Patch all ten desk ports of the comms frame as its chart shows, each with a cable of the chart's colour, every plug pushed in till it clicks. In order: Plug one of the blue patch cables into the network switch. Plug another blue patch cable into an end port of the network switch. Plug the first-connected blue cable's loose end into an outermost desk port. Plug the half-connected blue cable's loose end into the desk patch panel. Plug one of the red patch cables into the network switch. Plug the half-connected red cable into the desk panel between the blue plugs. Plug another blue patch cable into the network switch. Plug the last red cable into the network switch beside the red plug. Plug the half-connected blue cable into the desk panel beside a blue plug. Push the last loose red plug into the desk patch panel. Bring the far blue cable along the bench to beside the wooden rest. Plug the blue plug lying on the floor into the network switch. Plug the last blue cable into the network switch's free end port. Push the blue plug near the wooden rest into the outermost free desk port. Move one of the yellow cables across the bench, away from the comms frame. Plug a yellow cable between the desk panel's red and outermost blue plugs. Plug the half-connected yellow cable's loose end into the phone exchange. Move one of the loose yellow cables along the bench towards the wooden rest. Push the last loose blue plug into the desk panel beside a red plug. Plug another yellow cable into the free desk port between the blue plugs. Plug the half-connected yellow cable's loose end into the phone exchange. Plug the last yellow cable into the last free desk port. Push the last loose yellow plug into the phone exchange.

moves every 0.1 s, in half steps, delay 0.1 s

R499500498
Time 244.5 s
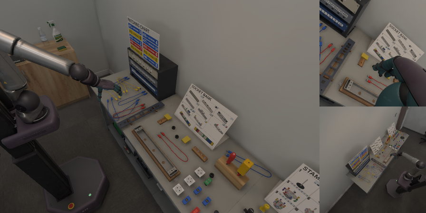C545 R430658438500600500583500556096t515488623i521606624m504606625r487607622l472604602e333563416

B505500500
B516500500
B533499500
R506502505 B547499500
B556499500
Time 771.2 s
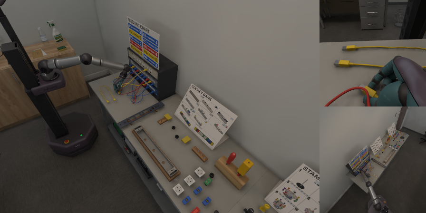C545 R409756563519582445404503472004t515534624i516561625m506543574r490540566l478539559e346682582

R496502499500498500500m500500497r500500497l501501497
R487496498499494498500t501513496i502486495m500500497r500500497
R474486495499486498500m500500497r500500497l500500498e488430501
R458468491500478500500m500500497r500500497l500500498e475392499
R449448490501470502500i502488496m500500497r500500497l500500498
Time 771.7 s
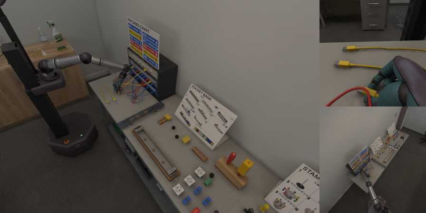C545 R407756563520582446405503470002t515534624i516558625m507544569r490540561l479540555e346678582

R450430487499464504500t502514496i503486495m500500497l500501498
R459420487499460504500m500500497r500501498l500501498
R474416491497458505500i502486495m500500497r500501498l500501498
R487418498499458502500t502512496i501488496
R497422505498456501500t501510497i500489497m500501498r500501499l500501499
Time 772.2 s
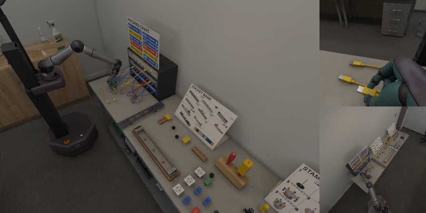C545 R399742560532582452416501446002t515535624i517559625m507544564r490541558l478541552e336651581

R505426509498456501500t501506498i501494498
R510428512498456501500m500501500r499502500
R513430515498456499500m500500501l501499501
R515432514499456498500m500500502
R515436516499456498500
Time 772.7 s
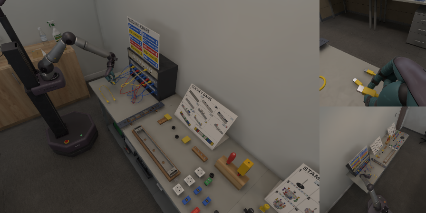C545 R401726563545582464438500421003t515534624i516559625m507545563r490542557l478542551e325636580

R517440516500458500500
R518442520500456500500
R521444521499456498500
R523448520499456498500
R523452520499458498500
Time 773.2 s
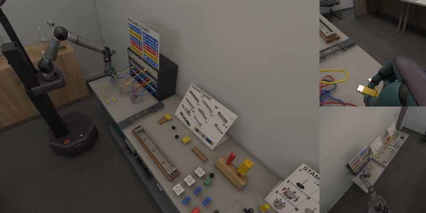C545 R405713568555581481467500406003t515534624i517559625m507545565r490543557l479541552e315626577

R525456520500460500500
R523460520500462500500
R520464517500466500500
R517468516500470500500
R514474513500476500500
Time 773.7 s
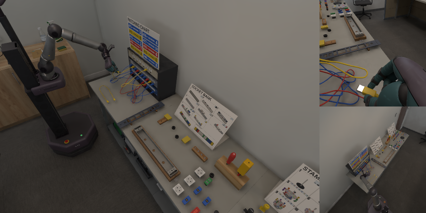C545 R411704573558581497496500400003t515534624i517559625m507545565r490543557l479541552e308621574

R511478509500480500500
R508484506500486500500
R503490503502490499500
R501494502
hold
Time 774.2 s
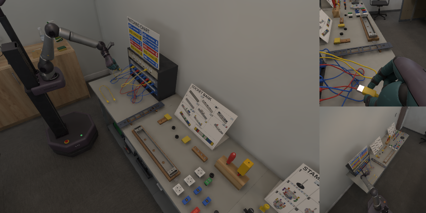C545 R413700575558581506510500401003t515534624i517559625m507545565r490543557l479541552e305619572

hold
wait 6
R509494508499496498500
R520488517499490498500
R534482530499482498500
R543476540501478498500
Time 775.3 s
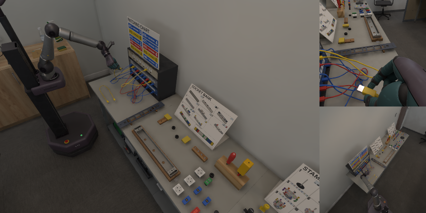C545 R416699577558581508514500401003t515534624i517559625m507545565r490543557l479541552e305619572

R553472547501474498500
R559470552501470498500
R562472555502468499500i500492498
R561476553501466502500
R556490548502468506500t500508498i501491497m500500499
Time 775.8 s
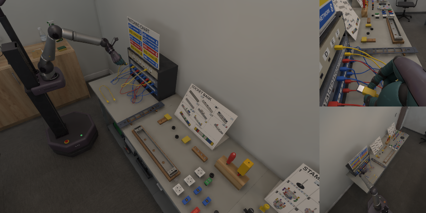C545 R428693589556580521534501406003t515534624i516559626m507545565r490543557l479541552e310622571

R547504540501470512500t501510497i502489496r500500499l500500499
R541514534500476515500t501511497i502488496m500500499
R536518529500480515500t502513496i502487495m500500499l500501499
R531520526498488509500t502512496i502489496r500501499
R527518521499494504500t501507498i501494498
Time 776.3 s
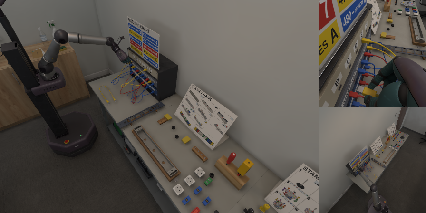C545 R438695597543585531552505415002t514534624i516558625m507545563r490542556l478542551e319629569

R520514517
R514510513t501506499m500500501r500500501l500499501
R508504506r500499501
R503502503
hold
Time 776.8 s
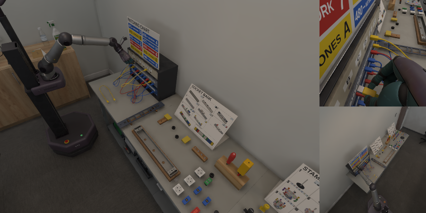C545 R442698600542585531553505415003t514534624i516559625m507545564r490542557l478541552e324634571

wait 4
R496498499
hold
hold
hold
R498498501
hold
hold
hold
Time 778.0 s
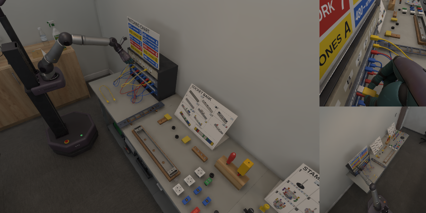C545 R441698601542585531553505415003t514534624i516559625m507545564r490542557l478541552e324634571

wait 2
R505498503502498499500
R510496505504498501500
R513496509
R513496509
R510498507
R508498506
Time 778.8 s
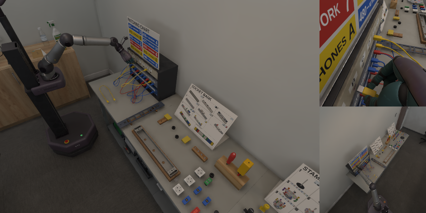C545 R444698602541585533554507416003t514534624i516559625m507545564r490542557l478541552e326636571

R503492503
R501490502
R498490501t502507498i501494498m500500501l501500501
hold
hold
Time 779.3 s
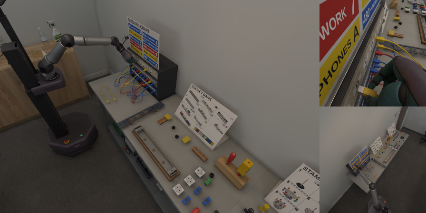C545 R445697603541585533553507416003t514534624i516559625m507545564r490542557l478541552e327638572

hold
Rt502508498i501492498r500500501
Rt503513496i502487496
Rt503514495i502486495m500500499r500501499l500500499
Rt502515495i502485495
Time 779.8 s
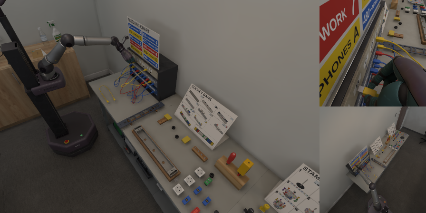C545 R445697603541585533553507416002t514535624i516559625m507545565r490542558l478541553e327637572

R501496502m500500498l500501499
R504496505r500500499
R507498508t503514495
R508500512t504517494i503482493
R508500512t505520493i504478491
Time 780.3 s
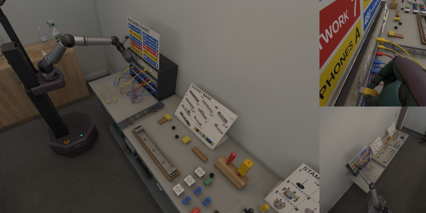C545 R446696603541585533553507416001t513536624i516559626m507545563r490543556l478542551e328638572

R508498514t506523491i505475489
R508500514t506526489i505473487
R509500518t507529487i506470485
R510502520t507530487i506469484
R511502522t509529487
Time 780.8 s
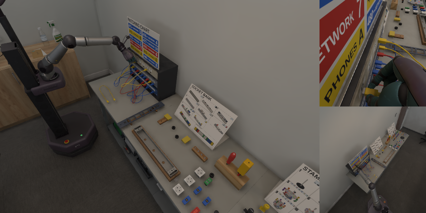C545 R447696604541585532553507415000t511537623i516559626m507545563r490543556l478542551e329640573

hold
Rt508528487
hold
hold
hold
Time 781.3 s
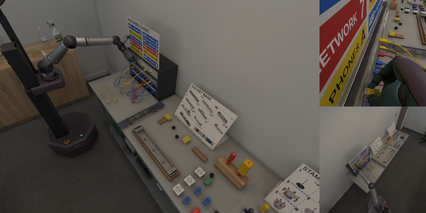C545 R448696605541585532552506415000t508539622i516560626m507545563r490543556l478542551e330641574

R502502508500498500500t508521491i505475489
R498502499499500498500t503507498i501491497
R486504489500500494500t500499500i500501500
R474506483500498485500t500497500i500503500
R464508475501498481500t500495500i500504500e453448489
R459508473501498481500t504490501i500506499m500499505r500499502l500498503
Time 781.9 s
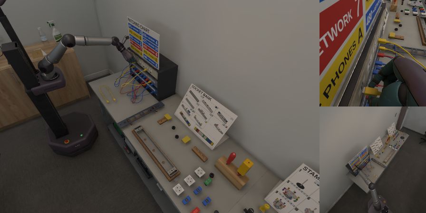C545 R446697604545583532553504415003t508536623i515563626m507545563r490543556l478542551e328638573

R469502478502500487500t505492501m500499504r500498506l500499503
Rt505495502i499502500m499499508r500499504l500499504
R494500495t503498501m499500506l500500503
Rt502499500i500499500m500500506r500500502l500500503
Rm500500502
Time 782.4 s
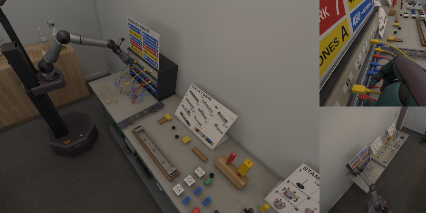C545 R442698600551579533553501415014t514527624i515568626m506543571r490541561l478540556e321631572

Rt501505500i500494500m500500502r500499505l501499503
R498500499t501504500i500495500
R498502499t501504500i501495500
Rt501503500i501494500
Rt500503500
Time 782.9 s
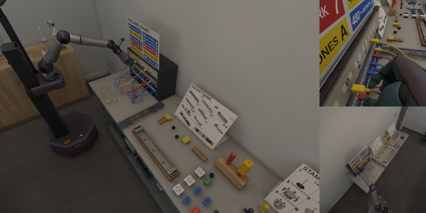C545 R442698600551580533553501415007t515531624i516562626m506543574r490540566l478539560e321631572

Rt500503500i500494500
R500498500t500503500i501494500
R503498503t500504500i501494499
R506498507t500504500i500500499
R505498509t500504500
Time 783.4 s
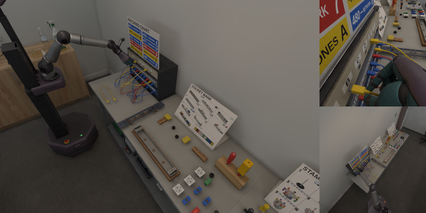C545 R442698600551580533553501415000t515536624i517555626m506543574r490540566l478539560e321632572

R505496511t501503499i501494499r500500499
R505496511499500498500t502508497i502487497m500500497r500500497l500500498
R508496514t502512495i503482494l501500497
R509498518t503513495i503483493m500500497r500500497
R511498522m500500497r500500497l501501498
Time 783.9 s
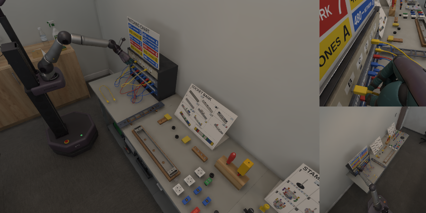C545 R443698601551580531552500415000t513538623i516554626m506543571r490540563l479540557e323633573

Rm500500497r500500497l500500498
Rm500500497r500500497l500500498
R504498515
Rt503512496i503483494m500500497r500501497l500501498
hold
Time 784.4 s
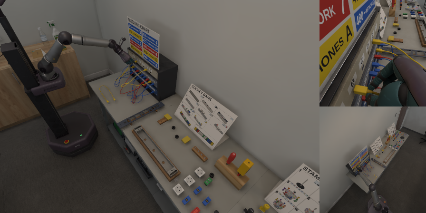C545 R444698602551580531552500415000t513538623i516555626m506544567r490540560l479540554e323634574

R504498513i503483494m500500498
R502500508502498499500t503506498i502490496m500500501r500500501l501499501
R500500500500500500500t502496500i500504499m500500502l500500502
R500500500t501489501i499511499m500500507r500500505l500499506
R498496499t502488501i499513499m500501505r500499504l500499505
R485480490t501490501i499512500m500501504
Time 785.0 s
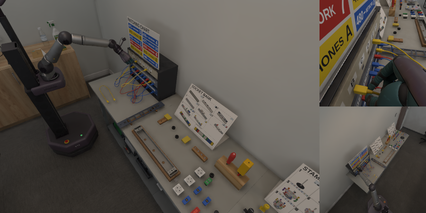C545 R444698602551580531552500415002t514534623i516559625m506543569r491541560l478540556e323634574

R465456475t500496500i499505500m500500502r500500502
R440434459t500499500i500500501r500500502l500500501
R422428448t500501500i500498500m500500502
R410442435500508500500m500500501r499500502
R406464428501518502500
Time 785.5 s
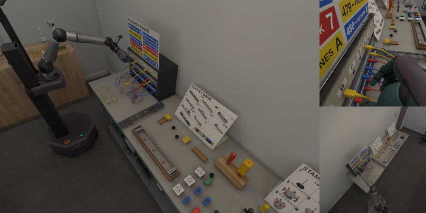C545 R436690596552580531552500415016t515526624i515568626m507544573r491540565l478539559e314626569

R418496428501530502500r500500501
R433518436501538502500
R451536446501544502500
R461542453502548501500
R466544456502548501500
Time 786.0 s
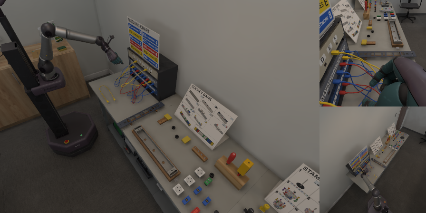C545 R420688582557580520533500406015t515526624i515567625m507544574r490540566l478539560e302617568

R468544455502548499500
R467544458500546500500
R467546458500546500500
R467546458500546500500
R469544457502548499500
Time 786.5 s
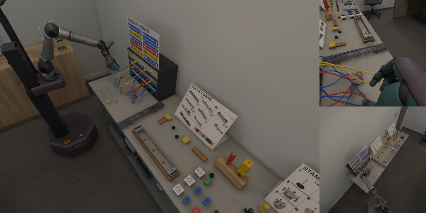C545 R413698572560580500498502400015t515526624i515567625m507544574r490540566l478539560e306620572

R469544457502548499500
R471544457502548499500
R471546457502546499500
R471546457502546499500
R471546457502546499500
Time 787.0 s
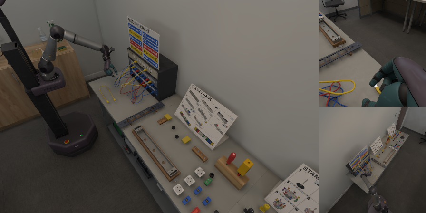C545 R407708562558579480464503407015t515526624i515567625m507544574r490540566l478539560e313624574

R471544457502546499500
R470546455500546500500
R471550457500546500500
R471566458500546500500
R474580460502542499500
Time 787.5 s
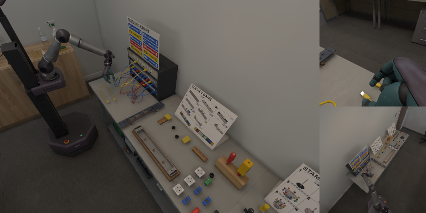C545 R400719551547579461432504427015t515526624i515567625m507544574r490540566l478539560e322633574

R480592468502532499500
R488594479501520498500e543552506
R493588492e538548510
R496576499
R496560501500500500500
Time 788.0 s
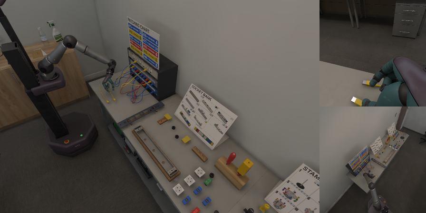C545 R396739545539579453419505441015t515526624i515567625m507544574r490540566l478539560e331643574

R498546499
R498526499
hold
R498502501
hold
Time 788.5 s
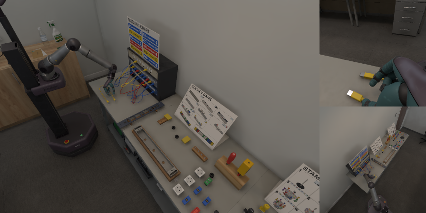C545 R396747545539579453420505441015t515526624i515567625m507544574r490540566l478539560e334647575

hold
hold
R509514489500502500500
R519530480500504500500
R525544472500506500500
R523544472
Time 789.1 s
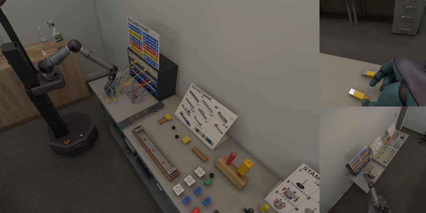C545 R398750543539579453419505442015t515526624i515567625m507544574r490540566l478539560e335649574

R516536477
R510526483
R504514491
hold
hold
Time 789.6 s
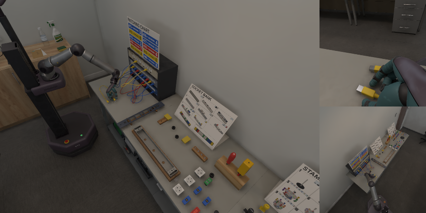C545 R401756539538579452418505443014t515526624i515567625m507544574r490540566l478539560e339656572

hold
Rt500504500i500497501
hold
Rt500504500i500496500
Rt500504500i500494500
Rt500504500i500494500
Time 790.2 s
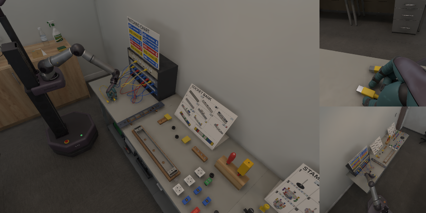C545 R401756539538579452418505443008t515530624i516564626m507544574r490540566l478539560e339657572

Rt500504500i500494500
Rt500504500i501493500
Rt500502499i500495498
Rt500508497i501490496m500500498r500501498l501500498
Rt501514495i502486494m500500497r500500497
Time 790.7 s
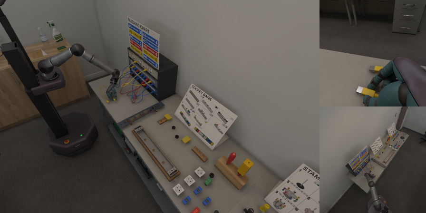C545 R401756539538579452418505443004t515533625i516558626m507544574r490540566l478539560e339657572

Rt501516495i502486495m500500497r500500497l501500497
Rt502515495m500500497r500500497
Rm500500497r500500497l501500497
Rm500500497r500500497
Rm500500497r500500497l500500498
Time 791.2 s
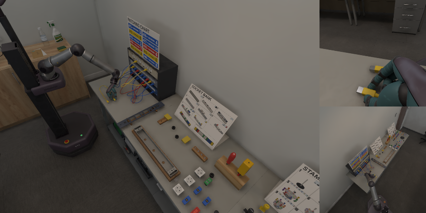C545 R402756539538579452418505443002t515534624i516558625m507544569r491540561l479539555e339657572

Rm500500497r500500497l500500498
R498500501
R498486501m500500497r499501498l500501498
R496466501
R493436504500492500500t502512497i502487496m500501498
